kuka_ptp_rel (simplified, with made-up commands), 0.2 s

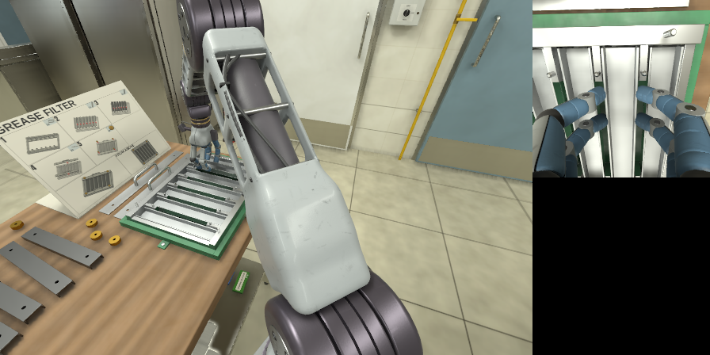R joints 23 48 79 1 53 45, 907 -256 45, 1 1 -100, 37 -93 0, 32, tips 19 -24 146, 18 24 146, -18 24 146, -18 -24 146. Torso joints 392. Base. Camera 277 126 535, 53 -58 -62, -74 -67 0

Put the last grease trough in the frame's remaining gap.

PTP_REL {A1 -0.25, A2 0.78, A3 -0.41, A4 -0.57, A5 0.10, A6 0.57}
GRIP(17.4)
